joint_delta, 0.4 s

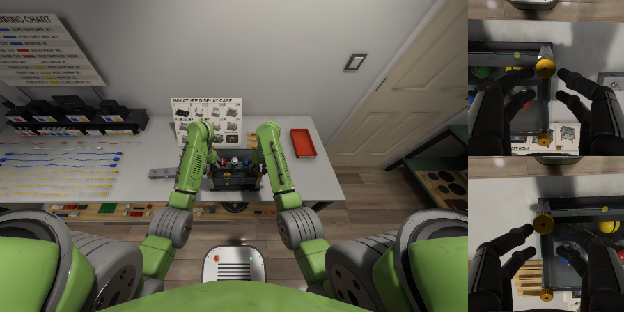R joints -11 -19 78 48 53 -138 -27, 486 -122 166, 0 0 -100, 0 100 0, 30, tips 19 -24 147, 18 22 147, -18 23 147, -18 -23 147. L joints -11 -15 71 55 123 144 44, 486 117 166, -1 0 -100, 0 100 0, 31, tips 18 23 147, 18 -24 147, -18 -23 147, -18 23 147. Torso joints 787. Base. Head 0 55. Camera 108 -1 823, 57 0 -82, 0 -100 0

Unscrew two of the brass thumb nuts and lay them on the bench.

R504504495503496505490498t500501499i500499500m500500500r500500500 L497506493502503495508499t500499500i500501499m500501499r500500500 B500500500 E499500
